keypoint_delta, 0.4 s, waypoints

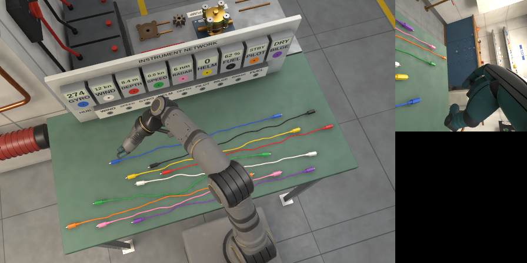R -242 1001 342, -47 87 17, -57 -15 -81, 22, tips 14 15 91, 14 63 92, 5 37 62. Base. Camera 1181, -1 93 37, 100 1 0

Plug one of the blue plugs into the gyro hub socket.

R453645504448469504481486480t500500500i500500500m501500500 B500500500
